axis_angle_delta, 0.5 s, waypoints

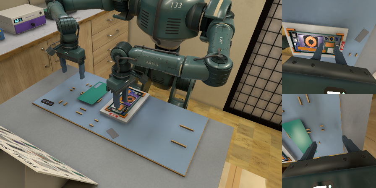R 380 -264 70, 0 0 -100, 2 -100 0, 84. L 420 0 55, 0 0 -100, 99 -13 0, 37. Base. Camera 996 342 616, -72 -33 -61, -46 88 8

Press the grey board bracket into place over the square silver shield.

right position: 0.0 0.0 0.0
left position: 10.5 4.0 -1.0; rotation: 0.01 -0.01 -1.00 12.8; gripper: 3.4
